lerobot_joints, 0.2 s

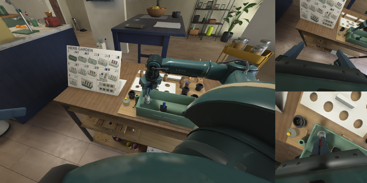R joints 54 72 -61 114 -110 83 50, 426 -354 105, 17 -4 -98, -19 -98 1, 5. L joints 119 68 -102 131 -87 52 -158, 429 149 319, 50 -51 -70, -71 -71 1, 110. Torso joints 379. Base. Head -35 44. Camera 97 -47 531, 59 -42 -69, -58 -82 0
{"right_j1.pos": 53.9, "right_j2.pos": 72.5, "right_j3.pos": -60.5, "right_j4.pos": 114.2, "right_j5.pos": -109.6, "right_j6.pos": 83.0, "right_j7.pos": 50.3, "right_grip.pos": 5, "left_j1.pos": 118.8, "left_j2.pos": 68.1, "left_j3.pos": -101.5, "left_j4.pos": 130.6, "left_j5.pos": -87.1, "left_j6.pos": 51.7, "left_j7.pos": -157.9, "left_grip.pos": 100, "t1.pos": 378.7, "forward.pos": 0.0, "left.pos": 0.0, "turn_left.pos": 0.0, "pan.pos": -35.1, "tilt.pos": 43.5}

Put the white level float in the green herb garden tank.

{"right_j1.pos": 52.3, "right_j2.pos": 72.1, "right_j3.pos": -61.3, "right_j4.pos": 113.6, "right_j5.pos": -111.1, "right_j6.pos": 81.1, "right_j7.pos": 50.4, "right_grip.pos": 0, "left_j1.pos": 118.8, "left_j2.pos": 68.1, "left_j3.pos": -101.5, "left_j4.pos": 130.7, "left_j5.pos": -87.1, "left_j6.pos": 51.7, "left_j7.pos": -157.9, "left_grip.pos": 100, "t1.pos": 378.7, "forward.pos": 0.0, "left.pos": 0.1, "turn_left.pos": 0.0, "pan.pos": -35.1, "tilt.pos": 43.5}
